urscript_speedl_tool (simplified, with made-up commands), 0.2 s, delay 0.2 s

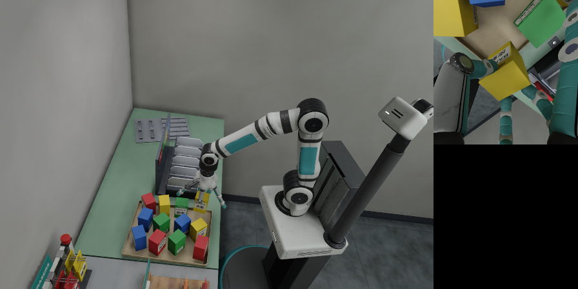R 80 1081 899, -1 100 0, 22 0 97, 47, tips 0 -31 146, 102 -33 138, 18 26 146, -18 26 146, -104 -34 137. Base. Camera 1228, 9 65 75, 99 -13 0

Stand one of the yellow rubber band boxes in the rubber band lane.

speedl(in_tool([0.050, 0.188, -0.146, -0.02, 0.08, -1.15]), a=5)
rq_move(204)
set_thumb([0.000, 0.000, 0.000])
set_index([-0.004, 0.006, 0.002])
set_middle([0.000, 0.000, 0.000])
set_ring([0.000, 0.000, 0.000])
set_little([0.000, 0.000, 0.000])
set_base([0.000, 0.000, 0.00])
